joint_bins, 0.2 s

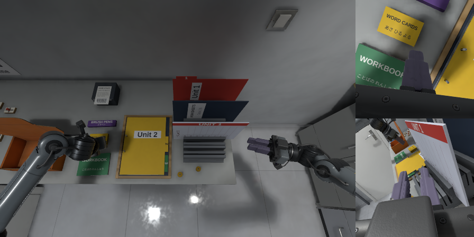R joints 24 74 -71 92 5 61 64, 398 -288 203, 24 97 -7, 92 -25 -29, 20. L joints 7 48 -21 110 -72 -60 -62, 431 353 105, 35 16 -92, 26 -96 -7, 0. Torso joints 540. Base. Head 0 66. Camera 220 0 844, 41 0 -91, 0 -100 0

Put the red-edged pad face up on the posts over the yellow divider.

171 126 110 115 80 139 90 55 128 128 128 128 128 128 128 0 128 128 128 128 128 128
